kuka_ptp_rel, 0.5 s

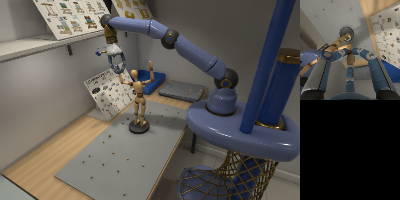R joints -4 51 16 32 -6 106 75, 611 109 1165, -17 8 -98, 46 -87 -15, 11, tips 0 -13 146, 12 7 147, -12 8 146. Torso joints 591. Base. Camera 80 891 1514, 35 -79 -50, -92 -39 -3

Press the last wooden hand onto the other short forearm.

PTP_REL {A1 -0.20, A2 0.96, A3 -0.04, A4 -1.64, A5 0.02, A6 1.08, A7 -0.05}
GRIP(0.0)
SET_thumb({thumb_x 1.0, thumb_y 0.1, thumb_z 0.5})
SET_index({index_x -0.8, index_y 0.3, index_z -1.2})
SET_middle({middle_x -0.6, middle_y -1.3, middle_z 0.0})
